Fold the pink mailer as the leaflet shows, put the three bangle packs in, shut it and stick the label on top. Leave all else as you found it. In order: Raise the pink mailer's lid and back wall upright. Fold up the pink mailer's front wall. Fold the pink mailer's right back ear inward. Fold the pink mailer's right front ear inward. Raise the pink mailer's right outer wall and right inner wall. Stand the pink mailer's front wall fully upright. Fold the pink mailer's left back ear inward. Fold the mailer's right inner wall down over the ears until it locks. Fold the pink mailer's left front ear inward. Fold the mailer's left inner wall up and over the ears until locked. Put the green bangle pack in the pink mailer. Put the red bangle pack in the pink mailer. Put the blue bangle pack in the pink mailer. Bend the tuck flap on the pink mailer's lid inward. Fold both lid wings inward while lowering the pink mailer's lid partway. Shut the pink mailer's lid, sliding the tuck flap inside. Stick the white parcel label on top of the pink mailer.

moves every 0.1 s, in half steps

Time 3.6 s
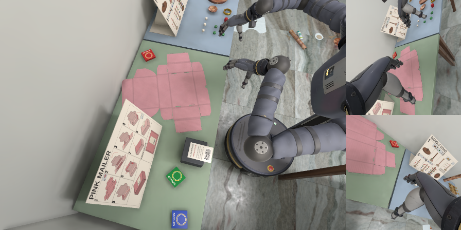C568 R581697449506600497409507541096t515488623i521606624m504606625r487607622l472604602e670664478 L577688377476597491545504411096t515512623i521394624m504394625r488393622l472396602e573658283

L562538549495530509500
L563538543493530508500
R501500498 L564538537493530508500
L562534533493528508500
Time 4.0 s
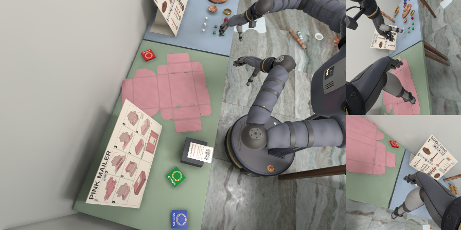C568 R581697448506600497409507541096t515488623i521606624m504606625r487607622l472604602e670664478 L591696386468594493524501403096t515512623i521394624m504394625r488393622l472396602e574662295

L540520519497518505500
L513506506
hold
hold
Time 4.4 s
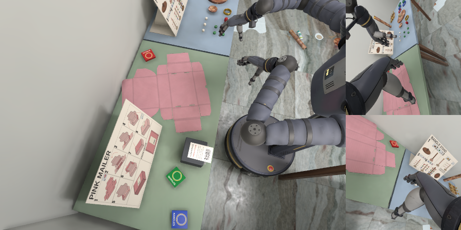C568 R581697448506600497409507541096t515488623i521606624m504606625r487607622l472604602e670664478 L594698388466594494519500402096t515512623i521394624m504394625r488393622l472396602e574664298

hold
hold
B507500494
B518500485
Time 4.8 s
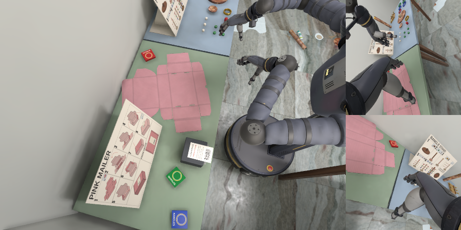C568 R581696449506600497409507542096t515488623i521606624m504606625r487607622l472604602e670664478 L594698388466594494518500402096t515512623i521394624m504394625r488393622l472396602e573664299

B531499474
R494506506 L492504505e497492501 B542499464
R496504507 B551498457
L498502503498502499500 B557498452
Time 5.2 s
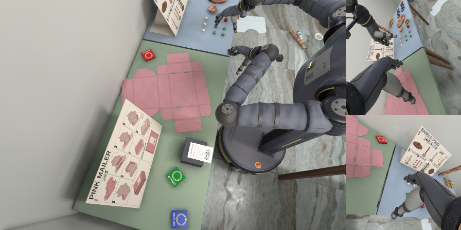C568 R576696469506600496415507553096t515488623i521606624m504606625r487607622l472604602e668664485 L581698407466594498506500400096t515512623i521394624m504394625r488393622l472396602e552663317

L501500503 B561497449
B563497448
B561497449
B556497454
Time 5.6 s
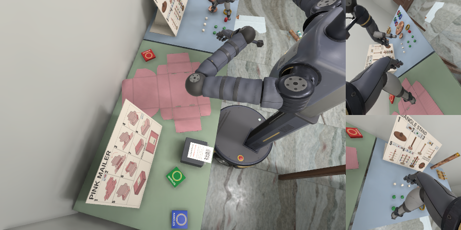C568 R571697495505600495425507565096t515488623i521606624m504606625r487607622l472604602e666664497 L567698433466594503489500401096t515512623i521394624m504394625r487393622l472396602e525663349

B549498459
B540498468
B529499476
B517499487
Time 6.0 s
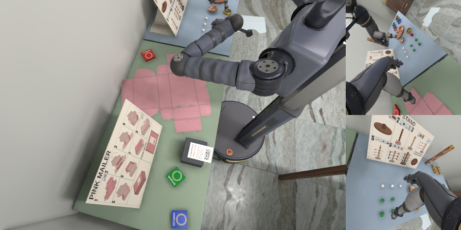C568 R571697510505600495431507572096t515488623i521606624m504606625r487607622l472604602e665664504 L561698449467594506481500402096t515512623i521394624m504394625r488393622l472396602e509663372

R501496494 L501498494 B506500498
R501496494 B500500509
B499500520
B500500532
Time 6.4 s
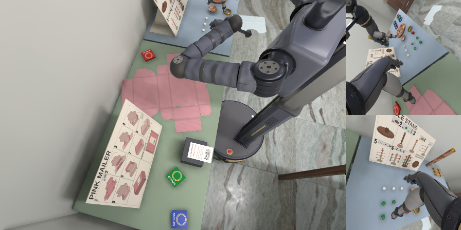C568 R566696508505600495428507569096t515488623i521606624m504606625r487607622l472604602e661664506 L558698447466594505484500401096t515512623i521394624m504394625r488393622l472396602e508663370

R495502501 L496502500500498500500 B500500543
B500500553
R498498496 L499498497 B500500561
B500500567
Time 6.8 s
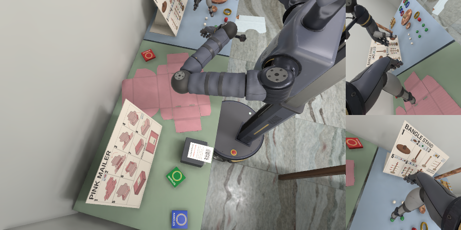C568 R543696495506600496417507556096t515488623i521606624m504606625r487607622l472604602e639664509 L546698433466594499502500400096t515512623i521394624m504394625r488393622l472396602e510663352

B500500572
B500500575
R498500499 B500500577
B500500576
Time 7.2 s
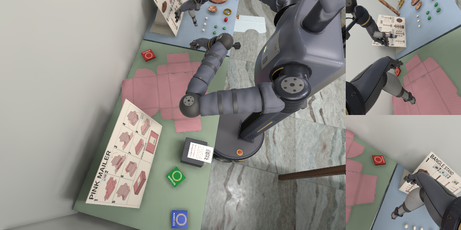C568 R517697472506600497407507536096t515488623i521606624m504606625r487607622l472604602e608664508 L534698413467594491525500403096t515512623i521394624m504394625r488393622l472396602e518663325

B500500573
B500500568
R502500501 B500500562
B500500554
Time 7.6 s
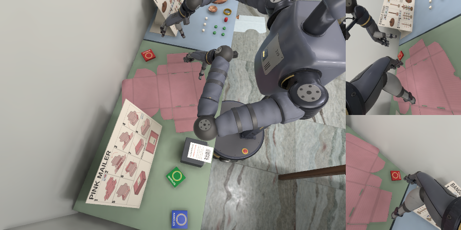C568 R500697447507600499402507516096t515488623i521606624m504606625r487607622l472604602e580664501 L528698393469594485544500410096t515512623i521394624m504394625r487393622l472396602e531663303

B500500544
R502500501 B500500534
R502500504 L501500503 B500500523
B500500511
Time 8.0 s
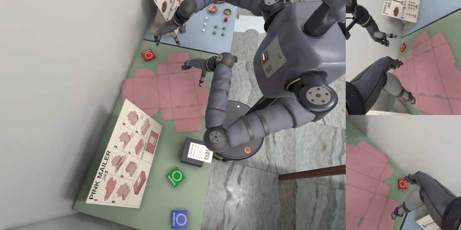C568 R494697435507600500400507507096t515488623i521606624m504606625r487607622l472604602e567664495 L527698383471594482552500415096t515512623i521394624m504394625r488393622l472396602e539663292

hold
R501500503
hold
hold
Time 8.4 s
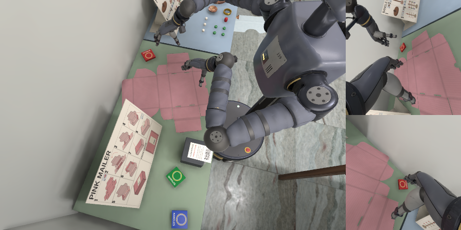C568 R494697435507600499400507507096t515488623i521606624m504606625r487607622l472604602e566664495 L527698383471594482552500415096t515512623i521394624m504394625r488393622l472396602e540663292

hold
Rm500497500
Ri498500500m500480498r500487501l500497502
Ri496500500m500453483r500460494l502476507
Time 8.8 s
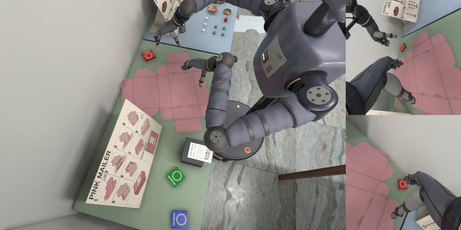C568 R494697436507600499400507507096t515488623i520606624m504592624r487597622l472602604e566664495 L527698383471594482552500415096t515512623i521394624m504394625r488393622l472396602e540663292

Ri495500500m502445459r502440468l506444494
Rm503463455r503451451l507440465
Ri498500500m502486469r503478455l504464454
Rl501493468
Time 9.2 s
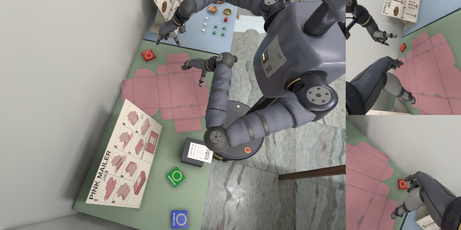C568 R494697436507600499400507507072t515488623i516605624m506544577r490540571l478537568e566664495 L527698383471594482552500415096t515512623i521394624m504394625r488393622l472396602e540663292

Rm500499496r500500492l500501487
R498500499t500501500i500498500r500500497l501501495
R475516492500502500500t500510501i500490501 L506520513500508504500
R440538480501506498500t500514501i500487501 L514548532495520511500
